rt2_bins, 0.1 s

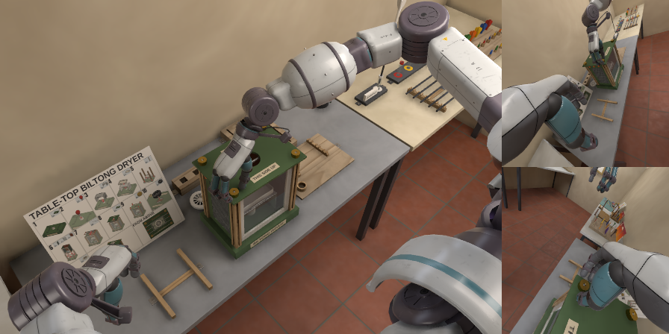R 604 124 299, -1 -1 -100, 0 100 -1, 36, tips 21 30 153, 34 86 154, 9 86 155. L 458 520 439, 0 0 -100, -70 71 0, 77, tips 21 -9 154, 30 -106 155, 6 -107 154. Base. Camera 11 572 1241, 50 -43 -75, -65 -76 0

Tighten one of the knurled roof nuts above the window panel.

0 128 128 128 128 128 128 177 128 128 128 128 128 128 128 128 128 128 128 128 128 128 128 91 128 128 128 128 128 128 128 128 128 128 128 128
